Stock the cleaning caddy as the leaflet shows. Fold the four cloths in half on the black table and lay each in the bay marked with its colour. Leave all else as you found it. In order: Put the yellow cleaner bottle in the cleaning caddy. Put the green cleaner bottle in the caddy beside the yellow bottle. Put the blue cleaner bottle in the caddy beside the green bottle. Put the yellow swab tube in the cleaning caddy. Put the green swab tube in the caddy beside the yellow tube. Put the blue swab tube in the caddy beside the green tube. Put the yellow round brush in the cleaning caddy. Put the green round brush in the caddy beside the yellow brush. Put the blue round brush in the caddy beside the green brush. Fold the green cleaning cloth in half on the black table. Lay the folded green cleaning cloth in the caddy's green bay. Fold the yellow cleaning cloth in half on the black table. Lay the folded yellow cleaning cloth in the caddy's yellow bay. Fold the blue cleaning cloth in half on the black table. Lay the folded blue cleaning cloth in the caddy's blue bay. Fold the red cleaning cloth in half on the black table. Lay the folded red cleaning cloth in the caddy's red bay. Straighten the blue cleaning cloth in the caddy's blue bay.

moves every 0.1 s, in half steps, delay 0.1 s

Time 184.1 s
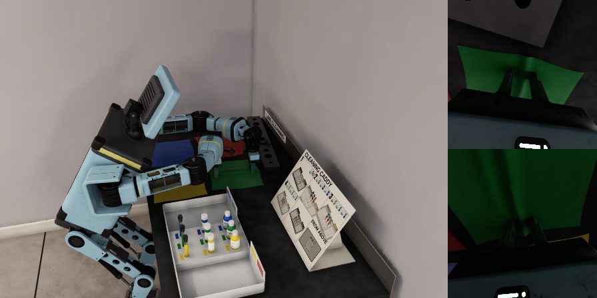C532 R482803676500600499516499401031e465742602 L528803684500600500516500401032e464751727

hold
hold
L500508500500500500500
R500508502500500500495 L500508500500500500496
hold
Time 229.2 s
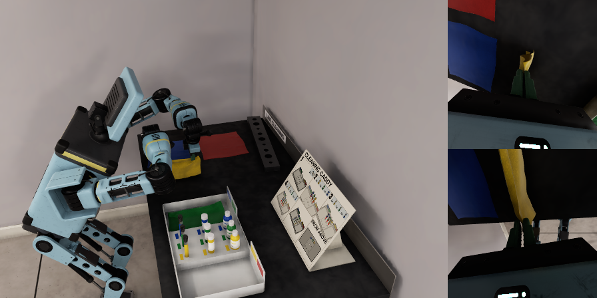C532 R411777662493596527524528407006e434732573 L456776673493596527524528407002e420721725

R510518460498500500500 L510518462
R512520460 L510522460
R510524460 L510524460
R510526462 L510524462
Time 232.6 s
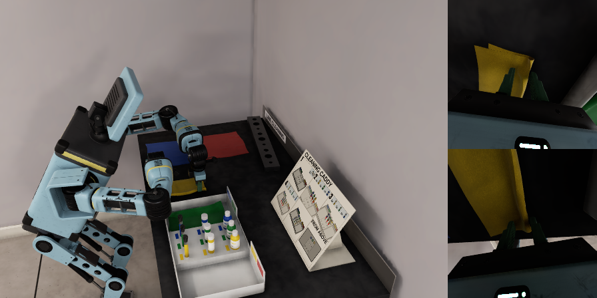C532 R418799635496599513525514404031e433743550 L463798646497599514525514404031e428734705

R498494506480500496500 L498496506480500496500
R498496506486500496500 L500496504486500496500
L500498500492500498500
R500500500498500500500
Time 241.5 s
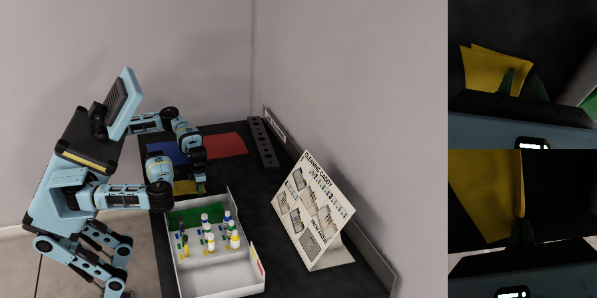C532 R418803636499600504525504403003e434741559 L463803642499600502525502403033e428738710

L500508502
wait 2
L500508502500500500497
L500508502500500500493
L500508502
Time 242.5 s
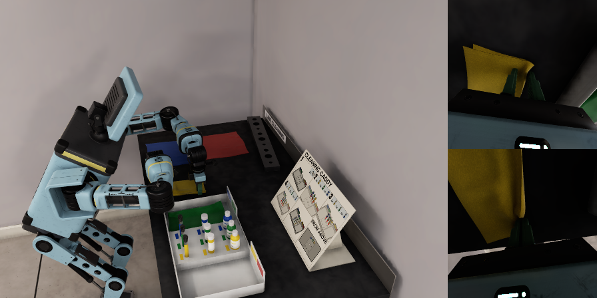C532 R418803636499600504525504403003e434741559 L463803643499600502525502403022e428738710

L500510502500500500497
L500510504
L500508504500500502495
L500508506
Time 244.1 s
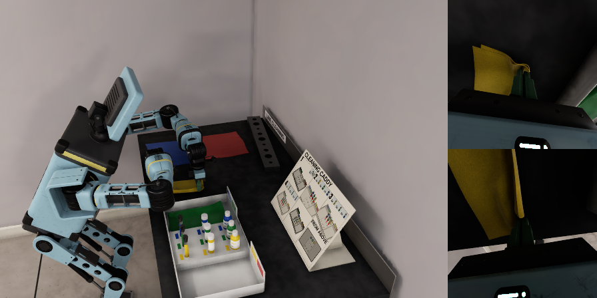C532 R418799637499600504526504404003e434739560 L463800646499600501525501403002e427736713

R498462504496500500500 L498462506500498500500
R498462506 L498460506
R498458508498500500500 L498458508e492472508
R496454510498500500500 L498454508
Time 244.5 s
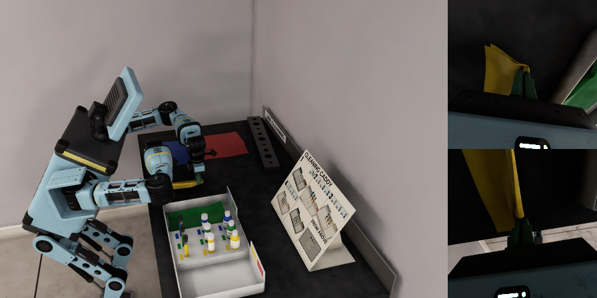C532 R417791639499600501526502403003e434734563 L462791647499600501526501403002e426732715

R496452508 L498452508
R498450510e494468512 L498448510
R498448510e492464514 L498448510
R496446510 L498446512
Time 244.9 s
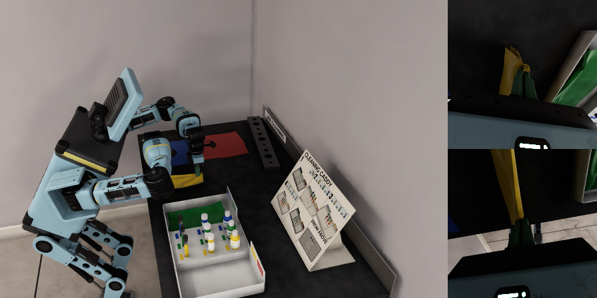C532 R417780641500600501526501403003e433728565 L462780649499600501526501403002e424726716

R496444508 L498444510498500500500
R498442508 L498440510
R500438506 L498436508
R500434504 L500434508
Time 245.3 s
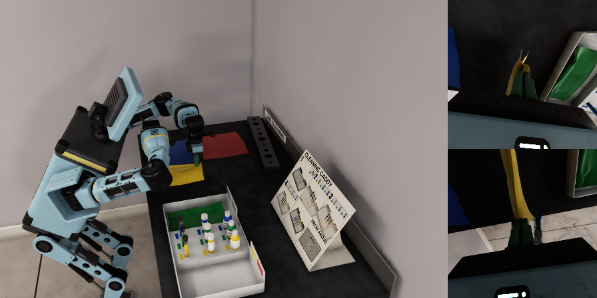C532 R417768643500600501525501403003e431721567 L461768651499600500526501403002e422720717

R500432504e486462508 L500432508
R498432504e484460510 L498434508
R498432506e484464510 L500434508
R500434504e486470512 L500434508
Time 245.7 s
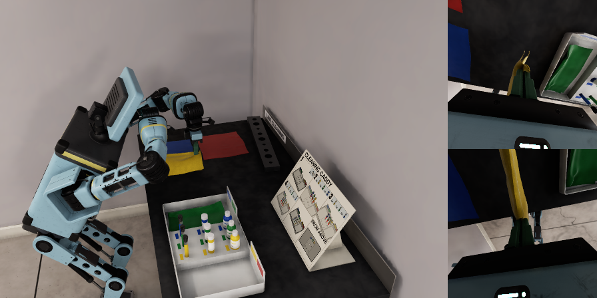C532 R417753644500600501525501403003e428713569 L461753653499600500526501403002e420714716

R500438504e486470512 L500436508
R500444504e486472512 L500442508
R500458504e488478510 L500458506
R500474502 L500474504
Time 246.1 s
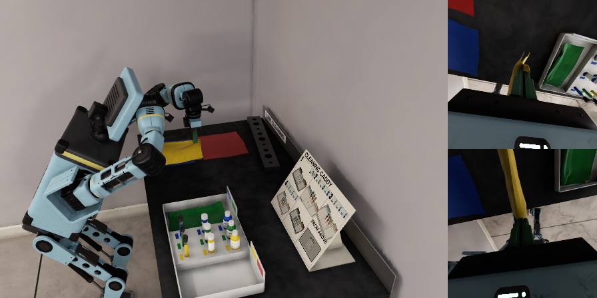C532 R417739645500600501525501403003e425707572 L461739655499600500526501403002e418708714

R500486500500498500500 L500486502
L500496500
hold
hold
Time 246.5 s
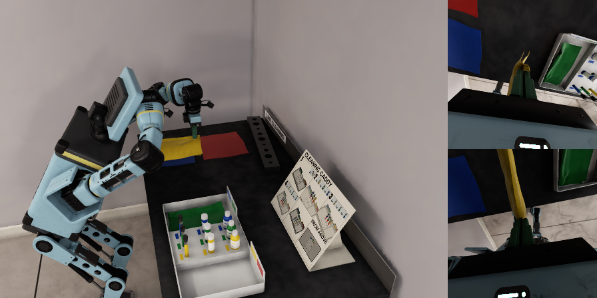C532 R417735645500600501526501403003e424705572 L461735655499600501526501403002e417706713

hold
hold
hold
hold
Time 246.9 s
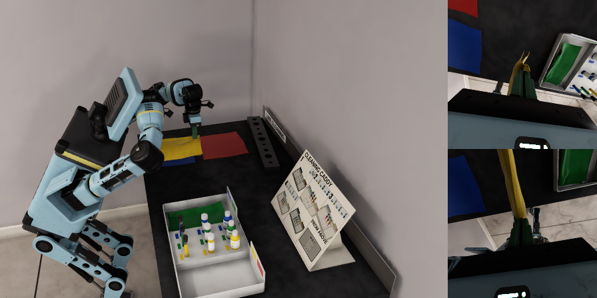C532 R417735645500600500526501403003e424705572 L461735655499600501526501403002e417706713

Re506510506
Re514526512
Re518534516
hold
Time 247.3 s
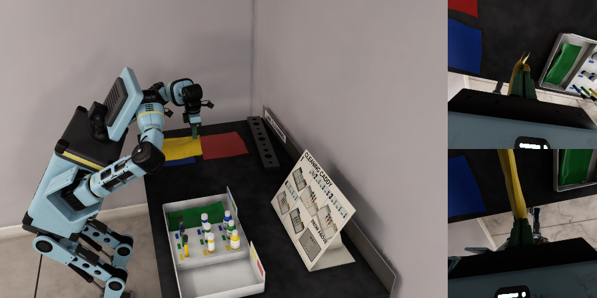C532 R417735645500600501526501403003e426708574 L461735655499600501526501403002e417706713

hold
hold
hold
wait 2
B501498500
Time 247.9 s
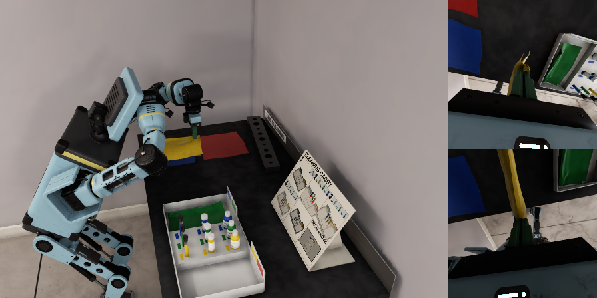C532 R417735645500600501526501403003e427710575 L461735655499600501526501403002e417706713

B502495500
B502492500
B503490500
B503488500
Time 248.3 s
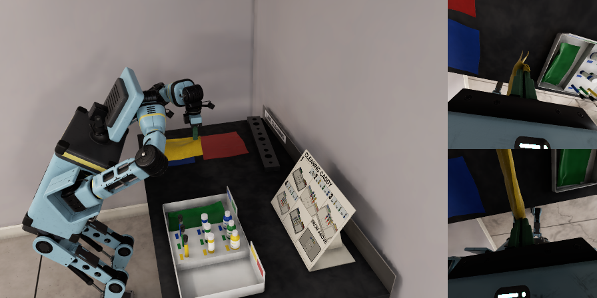C532 R418735643500600500526500403003e427710573 L462735653499600501526501403002e418706711

B504485500
B505483500
B506481500
B506478499
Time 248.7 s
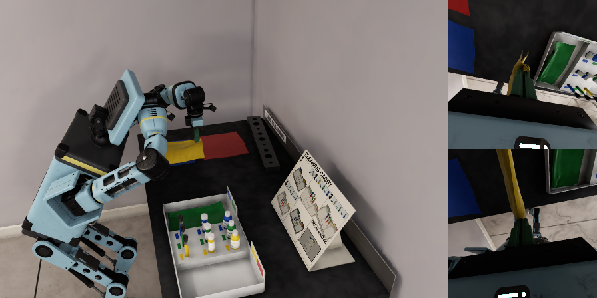C532 R420735636500600500526500403003e430710567 L464735646499600501526501403002e420706705

B507476499
B508474500
B508472500
B509471500
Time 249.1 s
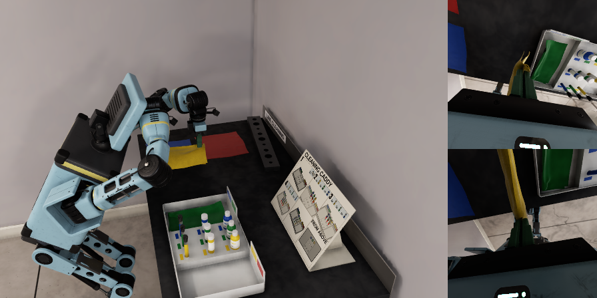C532 R423735625500600500526500403003e433710556 L468735635499600501526501403002e423706694

B509469500
B509467500
B510466500
B511465499
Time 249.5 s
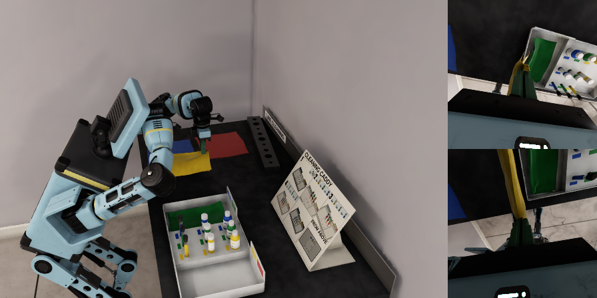C532 R428735611500600500526500403003e438710543 L473735621499600501526501403002e428706681

B511464499
B511463500
B511462500
B511461500
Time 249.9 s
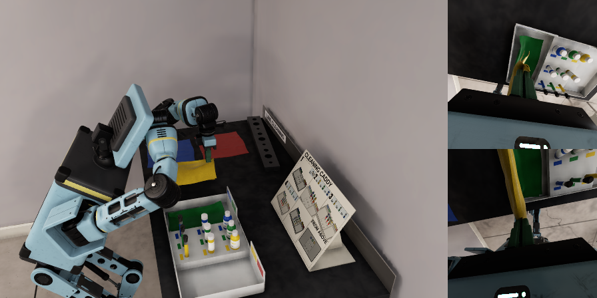C532 R434735595500600500526500403003e443710527 L478735605499600501526501403002e434706665

B511461500
B512461499
B512461499
B511460500
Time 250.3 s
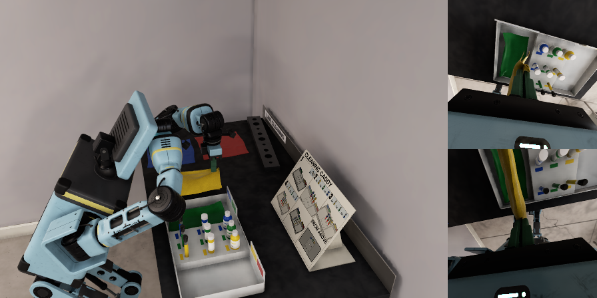C532 R440735578500600501526501403003e449710510 L484735588499600501526501403002e440706648

B511460500
B511461500
B511462500
B511463499
